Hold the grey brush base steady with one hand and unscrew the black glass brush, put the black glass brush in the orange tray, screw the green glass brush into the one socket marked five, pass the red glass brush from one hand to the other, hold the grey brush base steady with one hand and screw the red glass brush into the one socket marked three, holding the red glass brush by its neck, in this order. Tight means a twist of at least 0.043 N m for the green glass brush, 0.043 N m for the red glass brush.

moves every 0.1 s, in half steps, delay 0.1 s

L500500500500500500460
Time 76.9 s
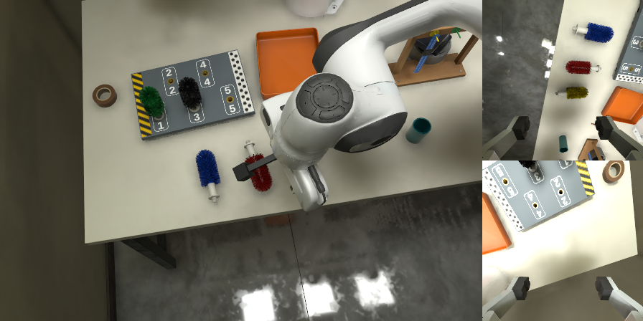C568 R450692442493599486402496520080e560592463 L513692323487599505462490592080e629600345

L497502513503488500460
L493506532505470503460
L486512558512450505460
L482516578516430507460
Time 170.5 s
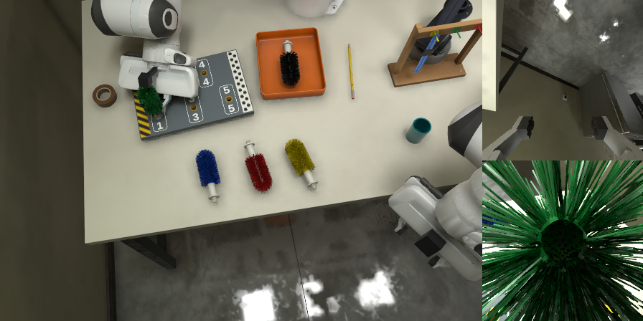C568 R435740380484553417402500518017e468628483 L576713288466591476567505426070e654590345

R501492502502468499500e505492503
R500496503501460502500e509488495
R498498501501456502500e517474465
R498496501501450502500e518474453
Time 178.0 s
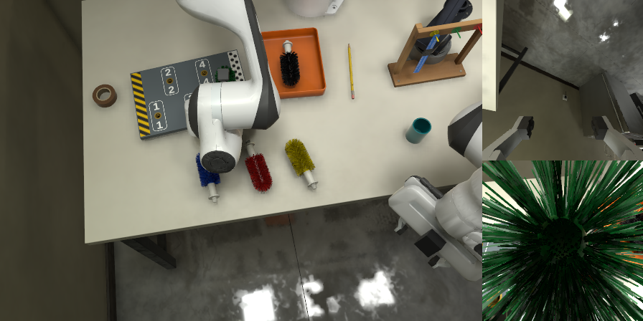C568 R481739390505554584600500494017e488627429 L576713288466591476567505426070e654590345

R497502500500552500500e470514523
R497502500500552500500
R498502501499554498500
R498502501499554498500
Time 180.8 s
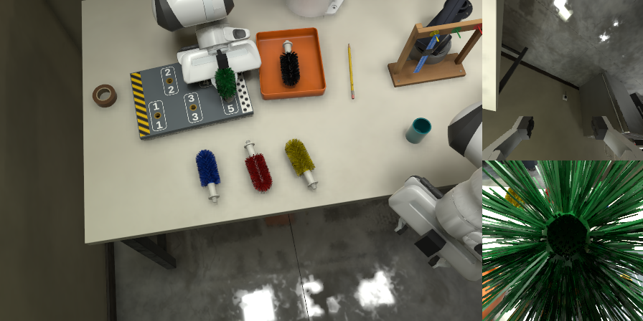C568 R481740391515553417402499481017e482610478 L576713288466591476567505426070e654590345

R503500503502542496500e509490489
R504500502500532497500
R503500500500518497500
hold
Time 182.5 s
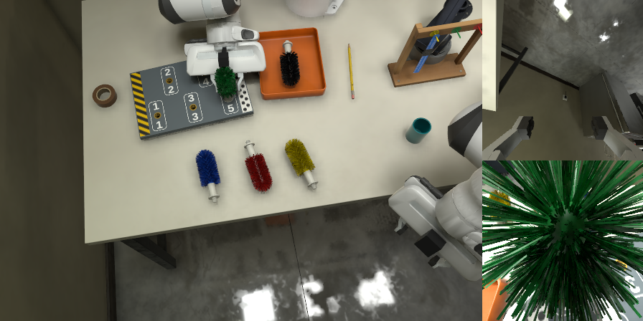C568 R481740393508553416400500490033e483609479 L576713288466591476567505426070e654590345

R493500498500436503500e516488453
R496498495500434503500e510494450
R496498495501430502500 L500500500
R496500495501428502500
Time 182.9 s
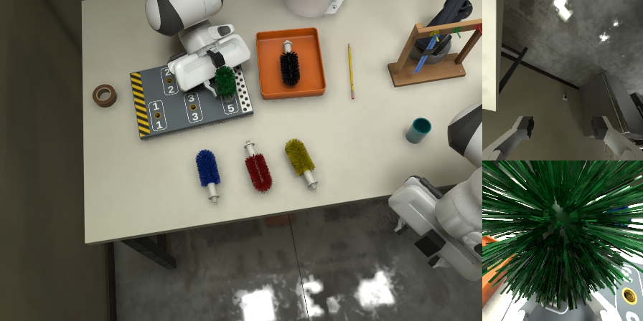C568 R479740393546553429416500445033e484608472 L576713288466591476567505426070e654590345

R496500495500428500500
R496500495500428500500
R498500494500428503500
R500502494498428501500
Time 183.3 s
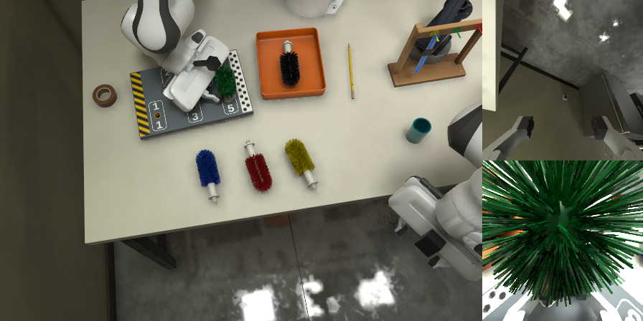C568 R478740392577553464458500409033e480614464 L576713288466591476567505426070e654590345

R500502494500428500500
R501500492500428500500
R502498490500426500500
R505500491500426500500
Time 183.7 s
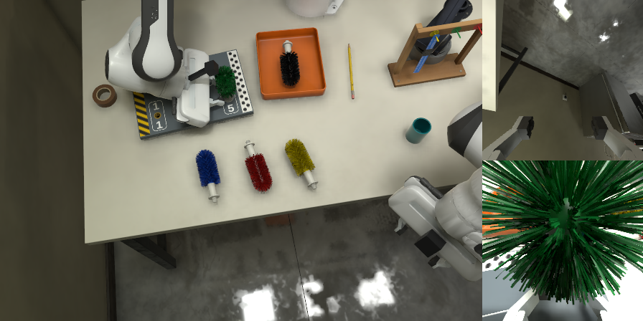C568 R478740391584554509511500401033e477622453 L576713288467591476567505426070e654590345

R506500492499428498500
R506500492499428498500e510530447
R506500492500426500500
R509500492500426500500
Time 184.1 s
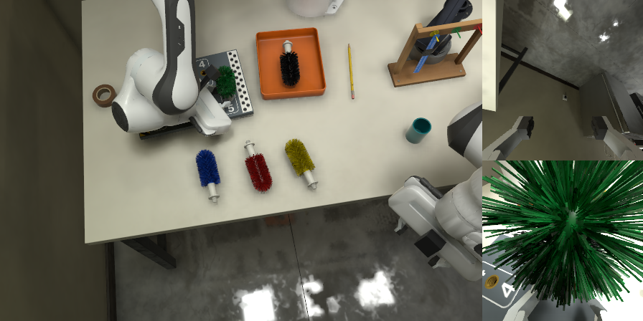C568 R478740390566554552562500421033e478629441 L576713288467591476567505426070e654590345

R510500494500426500500
R510500497499426498500
R512500495499426498500
R512500498500426500500e535482479
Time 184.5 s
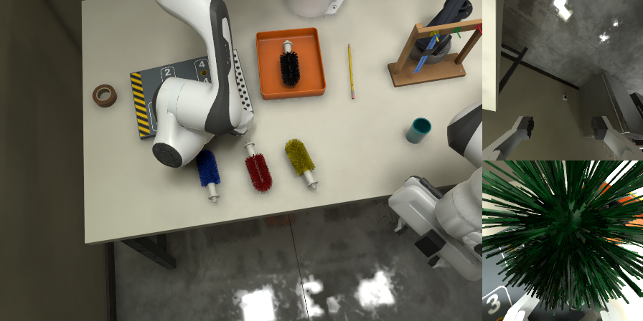C568 R479740389529554579594500466033e485630431 L576713288466591476567505426070e654590345

R510498502500428500500e532476489
R506500508500436500500e529472497
R506500508499452498500
R504500507499470498500
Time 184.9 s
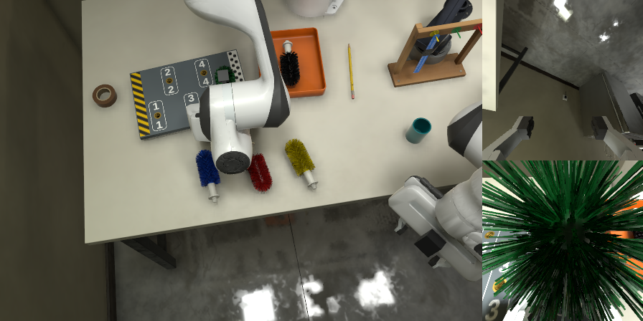C568 R480740389485554583598500517033e492625428 L576713288466591476567505426070e654590345

hold
R503500500500498500500
hold
hold
hold
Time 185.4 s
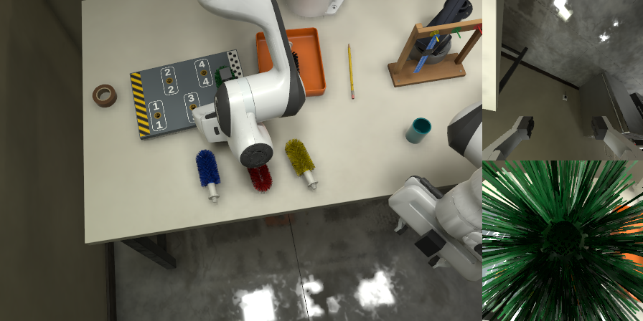C568 R481740390474554580595500530033e494623428 L576713288466591476567505426070e654590345

R500500500500500500483
hold
hold
hold
R500500500500502500497
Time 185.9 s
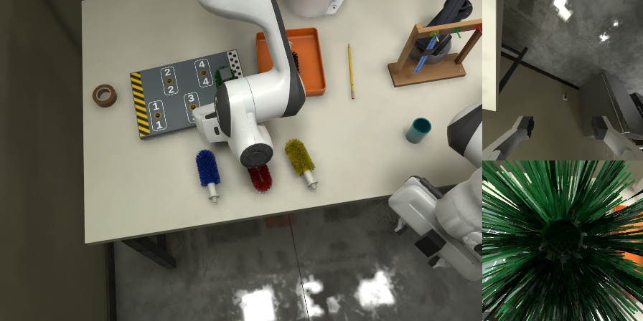C568 R481740390474554580595500530018e494623428 L576713288466591476567505426070e654590345

R500500500500514500500
R498500501500530500500
R498500501499546498500
R498500501499556498500
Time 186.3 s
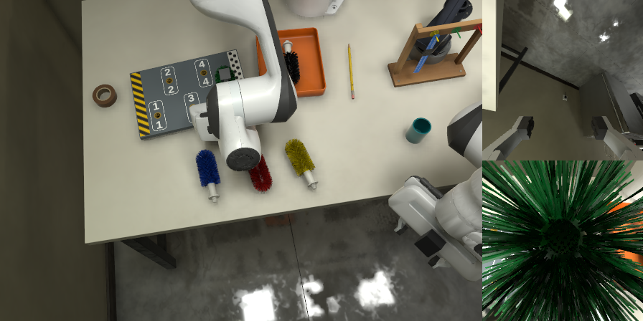C568 R481740390487554583599500515017e492624428 L576713288466591476567505426070e654590345

R497500500500562500500
R497500500500562500500
R497500500500562500500e465512527
R498500501500560500500
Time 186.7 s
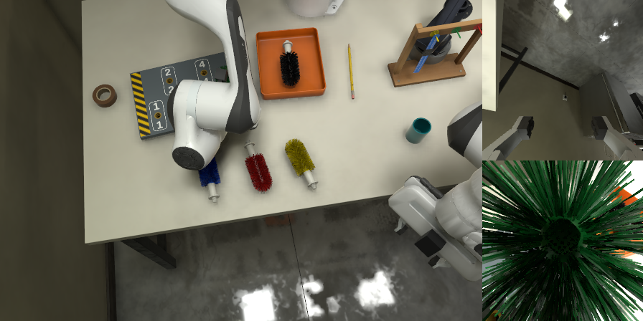C568 R481740390526554580595500469017e486628430 L576713288466591476567505426070e654590345

R497500503499560498500
R498500501499562498500
R497500503500562500500
R498500501500560500500
